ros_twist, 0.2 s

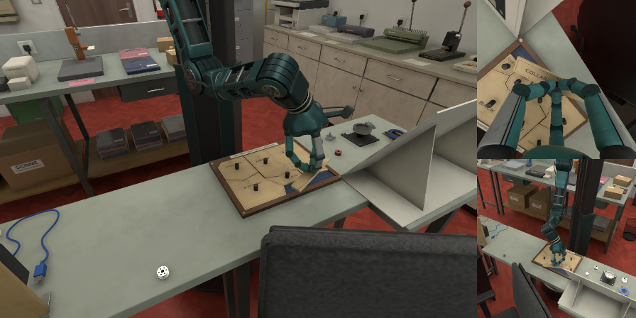R 247 434 86, 13 27 -95, 92 -39 2, 6, tips 0 -11 152, 10 6 152, -10 6 152. Base. Camera 750 432 463, -75 -28 -60, -33 94 -3

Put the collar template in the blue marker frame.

twist: {linear: {x: -0.072, y: 0.009, z: -0.041}, angular: {x: -0.50, y: 0.49, z: -1.00}}
gripper: {position: 0.000}
thumb: {thumb_x: 0.000, thumb_y: 0.000, thumb_z: 0.000}
index: {index_x: 0.000, index_y: 0.000, index_z: 0.000}
middle: {middle_x: 0.000, middle_y: 0.000, middle_z: 0.000}
cmd_vel: {linear: {x: 0.000, y: 0.000}, angular: {z: 0.00}}
